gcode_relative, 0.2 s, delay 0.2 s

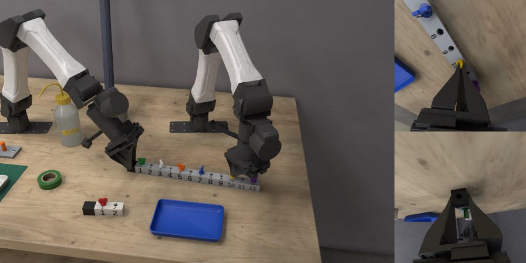R 278 94 20, 15 59 -79, -97 24 0, 25. L 349 384 44, 0 -1 -100, -57 82 -1, 2. Camera 1117 256 710, -82 3 -57, 3 100 1

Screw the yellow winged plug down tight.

T1 G91 G1 X0.0 Y0.0 Z0.0 A0.0 B0.0 C0.0 S14.3
T2 G91 G1 X-0.1 Y-0.8 Z-0.1 A0.2 B0.0 C-25.8 S0.0
